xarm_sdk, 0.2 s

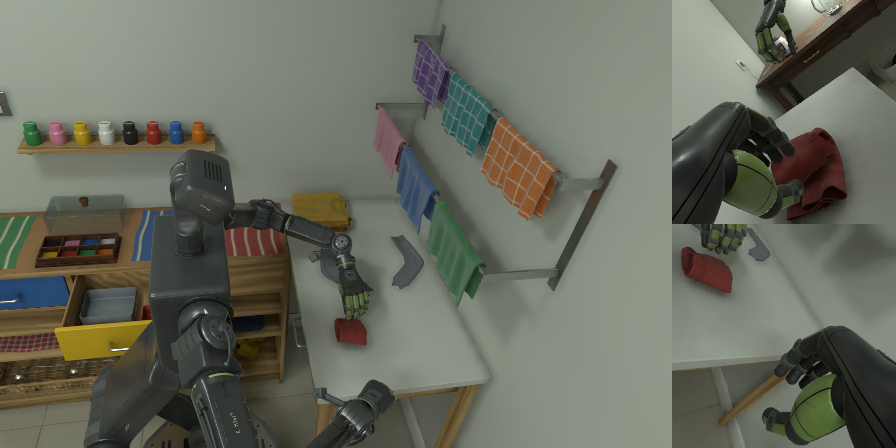R 429 -250 266, 18 18 -97, 68 68 26, 34, tips 15 22 124, 21 71 125, 4 71 125, -13 72 122, -28 74 109. L 470 100 224, 1 -43 -90, -3 90 -43, 26, tips 15 -26 124, 21 -67 125, 4 -67 125, -13 -68 121, -28 -70 110. Base. Camera 68 -898 1383, 25 76 -60, 97 -24 10
right.set_servo_cartesian([429.3, -249.6, 265.9, 165.1, 0.2, 134.9])
right.set_gripper_position(300)
right.move_thumb(14.9, 22.3, 124.4)
right.move_index(21.5, 70.9, 125.4)
right.move_middle(3.9, 71.5, 125.3)
right.move_ring(-12.6, 72.2, 121.5)
right.move_little(-27.6, 73.9, 109.3)
left.set_servo_cartesian([469.8, 100.0, 224.4, -154.7, 0.0, -178.4])
left.set_gripper_position(227)
left.move_thumb(14.6, -26.4, 124.2)
left.move_index(21.3, -66.8, 125.4)
left.move_middle(3.7, -67.3, 125.0)
left.move_ring(-12.7, -67.6, 121.3)
left.move_little(-27.8, -69.8, 109.6)
base.move(0.0, 0.0, 0.0)

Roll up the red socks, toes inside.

right.set_servo_cartesian([429.2, -249.8, 266.0, 165.1, 0.2, 134.9])
right.set_gripper_position(303)
right.move_thumb(15.0, 22.4, 124.4)
right.move_index(21.5, 70.5, 125.4)
right.move_middle(3.9, 70.9, 125.3)
right.move_ring(-12.6, 72.3, 121.5)
right.move_little(-27.5, 73.5, 109.3)
left.set_servo_cartesian([469.7, 98.4, 241.6, -162.3, 0.1, -178.9])
left.set_gripper_position(274)
left.move_thumb(14.6, -23.4, 124.2)
left.move_index(21.3, -70.8, 125.4)
left.move_middle(3.7, -70.3, 125.0)
left.move_ring(-12.7, -71.6, 121.3)
left.move_little(-27.8, -72.8, 109.6)
base.move(0.1, 0.0, 0.0)
